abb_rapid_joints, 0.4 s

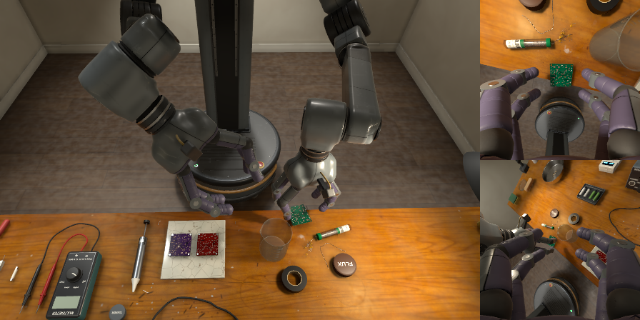R joints 55 -3 -18 62 47 -88 84, 837 33 1019, 19 64 -74, 58 -69 -44, 59, tips 22 -39 175, 22 39 176, -22 39 176, -22 -39 176. L joints 47 23 -34 60 -143 90 -62, 756 202 819, 10 1 -99, 23 -97 1, 75, tips 22 47 176, 22 -47 176, -22 -47 176, -22 47 176. Torso joints 666. Camera 1146 29 1473, -63 2 -77, 2 100 1
T_ROB_R: MoveAbsJ [54.8,-2.6,-17.9,62.1,47.2,-87.9,84.0], vmax, fine, tool0;
T_ROB_R: g_MoveTo 59.4;
T_ROB_R: Set_thumb [22.1,-39.2,175.5];
T_ROB_R: Set_index [22.1,39.4,175.9];
T_ROB_R: Set_middle [-22.1,39.4,175.9];
T_ROB_R: Set_ring [-22.1,-39.4,175.9];
T_ROB_L: MoveAbsJ [47.5,22.8,-34.2,60.1,-142.8,89.7,-62.1], vmax, fine, tool0;
T_ROB_L: g_MoveTo 75.0;
T_ROB_L: Set_thumb [22.1,47.1,176.3];
T_ROB_L: Set_index [22.1,-47.1,176.0];
T_ROB_L: Set_middle [-22.1,-47.1,176.0];
T_ROB_L: Set_ring [-22.1,47.1,176.0];
Set_torso [666.1];

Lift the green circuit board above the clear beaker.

T_ROB_R: MoveAbsJ [54.7,-2.6,-17.9,62.2,47.3,-87.9,84.0], vmax, fine, tool0;
T_ROB_R: g_MoveTo 59.8;
T_ROB_R: Set_thumb [22.1,-39.5,175.5];
T_ROB_R: Set_index [22.1,39.8,175.9];
T_ROB_R: Set_middle [-22.1,39.8,175.9];
T_ROB_R: Set_ring [-22.1,-39.8,175.9];
T_ROB_L: MoveAbsJ [46.7,21.7,-35.2,56.7,-143.4,85.5,-62.8], vmax, fine, tool0;
T_ROB_L: g_MoveTo 61.0;
T_ROB_L: Set_thumb [22.1,39.6,176.3];
T_ROB_L: Set_index [22.1,-39.7,176.0];
T_ROB_L: Set_middle [-22.1,-39.7,176.0];
T_ROB_L: Set_ring [-22.1,39.7,176.0];
